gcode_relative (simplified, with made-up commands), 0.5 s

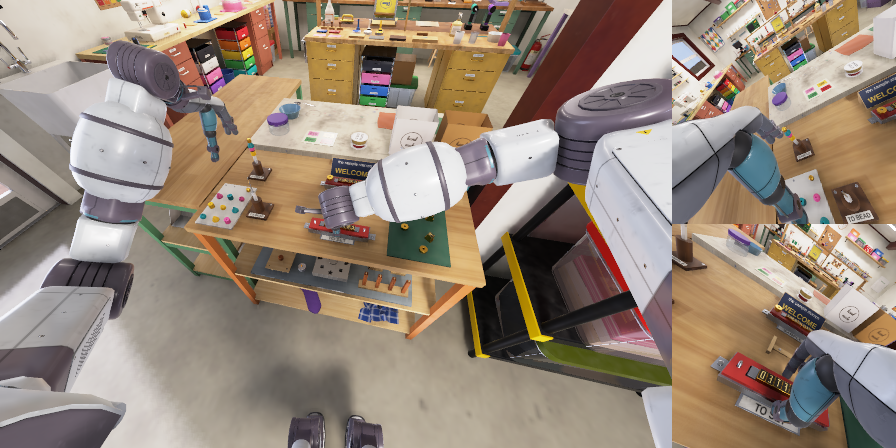R 634 20 876, 1 1 -100, 98 -20 1, 25, tips 21 27 153, 22 90 154, 9 56 78. L 763 381 1098, 0 0 -100, -100 0 0, 119, tips 21 13 152, 30 -130 154, 6 -130 154. Base. Camera 168 4 1477, 62 4 -79, 6 -100 0

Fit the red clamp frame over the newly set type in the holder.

T1 G91 G1 X-0.4 Y0.1 Z7.6 A0.0 B0.0 C0.0 S32.2
T1 M100 (thumb) -0.1 -5.6 0.7
T1 M100 (index) -0.9 5.7 0.0
T1 M100 (middle) 0.0 -2.0 10.5
